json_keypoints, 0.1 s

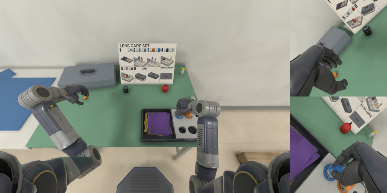R 452 -207 915, 0 -1 -100, 98 21 0, 10, tips 16 34 124, 21 57 125, 3 61 125, -12 54 122, -28 56 109. L 484 339 1003, 14 -2 -99, -98 17 -14, 40, tips 15 -19 124, 21 -74 125, 4 -74 125, -12 -75 122, -28 -77 109. Base. Head 0 52. Camera 107 1 1499, 62 0 -78, 0 -100 0
{"right": {"points": [451.3, -206.2, 1034.8, 436.8, -210.6, 914.9, 466.4, -204.2, 914.9], "thumb": [15.6, 33.6, 124.2], "index": [20.7, 56.5, 125.4], "middle": [3.4, 61.4, 124.7], "ring": [-12.4, 54.2, 121.8], "little": [-27.8, 56.3, 109.0]}, "left": {"points": [467.4, 341.8, 1121.9, 454.7, 344.2, 998.9, 512.9, 334.0, 1007.2], "thumb": [14.7, -19.4, 124.1], "index": [20.8, -73.9, 125.3], "middle": [3.7, -74.3, 125.4], "ring": [-12.2, -75.3, 121.7], "little": [-27.8, -77.0, 109.4]}, "base": [0.0, 0.0, 0.000], "head": [0.000, 0.900]}

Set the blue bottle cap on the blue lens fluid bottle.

{"right": {"points": [451.6, -206.5, 1031.9, 441.5, -209.8, 912.0, 461.1, -205.6, 911.9], "thumb": [17.6, 59.3, 113.2], "index": [19.9, 43.3, 120.0], "middle": [4.6, 51.3, 120.1], "ring": [-12.4, 54.4, 121.8], "little": [-27.7, 56.3, 109.0]}, "left": {"points": [467.9, 341.5, 1121.9, 455.3, 343.9, 998.9, 513.3, 333.8, 1007.1], "thumb": [14.9, -19.8, 124.2], "index": [20.9, -74.0, 125.3], "ring": [-12.2, -76.0, 121.6], "little": [-27.7, -77.7, 109.4]}, "base": [-0.1, -0.1, 0.000], "head": [0.002, 0.898]}
